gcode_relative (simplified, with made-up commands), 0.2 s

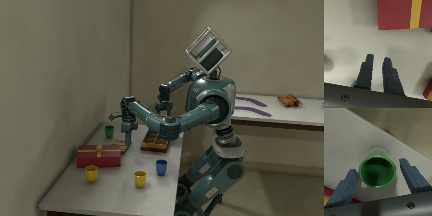R 282 -323 68, 0 0 -100, -80 -61 0, 71. L 457 230 137, 0 0 -100, -14 -99 0, 17. Base. Camera 298 1765 829, 0 -95 -31, -100 -1 5

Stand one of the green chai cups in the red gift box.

T1 G91 G1 X0.1 Y0.2 Z-4.1
